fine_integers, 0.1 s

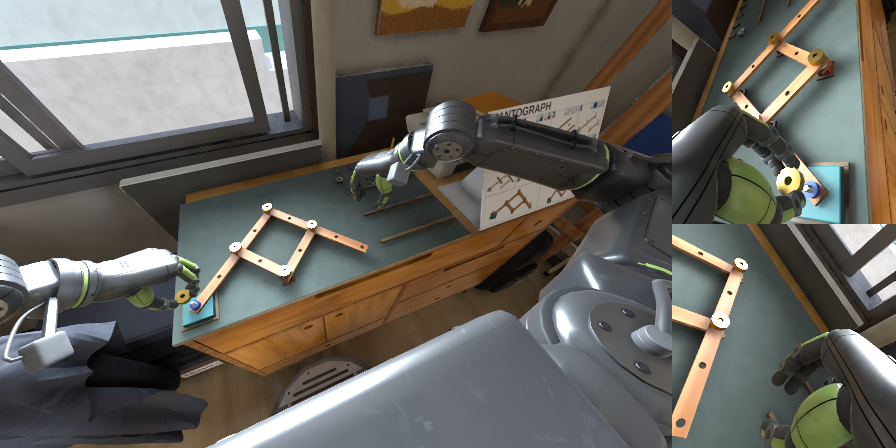R 407 -232 135, 1 0 -100, 88 47 1, 32, tips 15 23 124, 23 70 126, 6 70 125, -10 40 66, -22 39 59. L 346 182 91, 0 0 -100, -50 86 0, 18, tips 15 -28 124, 24 -61 126, 7 -63 125, -10 -43 56, -22 -42 51. Base. Head -21 51. Camera 92 -28 500, 59 -23 -78, -36 -93 0
40667,-23209,13533,16121,26920,58,3176,1548,2342,12406,2346,7036,12561,640,7001,12492,-993,4035,6611,-2168,3927,5938,34564,18162,9065,-8188,30313,-42,1836,1507,-2821,12412,2365,-6061,12551,670,-6254,12482,-980,-4330,5552,-2193,-4173,5102,0,0,0,-3724,8902

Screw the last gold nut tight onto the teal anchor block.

40649,-23205,13542,16126,26925,62,3184,1533,2335,12405,2337,7089,12480,656,7048,12488,-995,3992,6551,-2133,3892,5915,34626,18151,8286,-8189,30312,-40,376,1750,-4380,12001,2200,-5158,12261,638,-5666,12232,-991,-4356,5532,-2135,-4122,5142,4,-4,-1,-3704,8906
